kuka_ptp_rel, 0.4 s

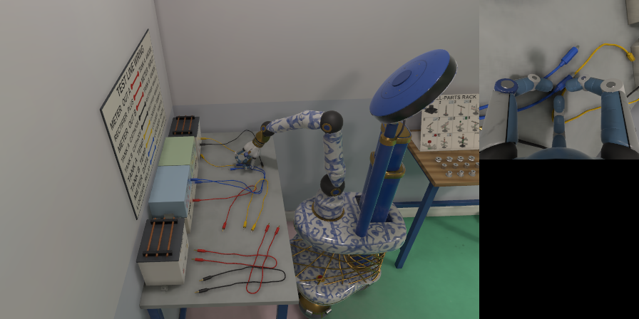R joints -5 3 -39 119 32 36 4, 480 -191 13, 52 -1 -85, 42 -87 26, 23, tips 0 -20 132, 17 10 133, -17 10 132. Torso joints 289. Base. Camera 474 1165 1134, 1 -78 -63, -100 1 -3

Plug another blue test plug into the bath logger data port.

PTP_REL {A1 0.60, A2 1.04, A3 0.01, A4 0.10, A5 1.89, A6 -0.33, A7 -2.01}
GRIP(23.7)
